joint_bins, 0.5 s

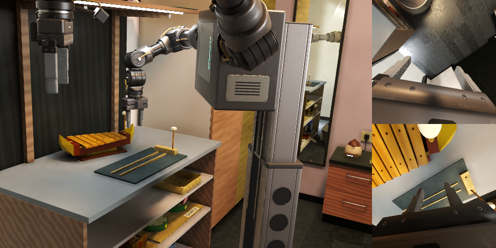R joints 73 82 -98 111 -67 -10 -8, 339 -536 148, 0 0 -100, -82 -57 0, 51. L joints -39 138 44 102 -75 34 139, 497 392 467, 0 0 -100, 0 100 0, 110. Torso joints 778. Base. Camera 351 1194 588, -14 -96 -24, -99 13 5

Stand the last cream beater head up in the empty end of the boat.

119 189 115 187 143 111 119 119 129 129 128 127 127 129 127 255 126 128 128 128
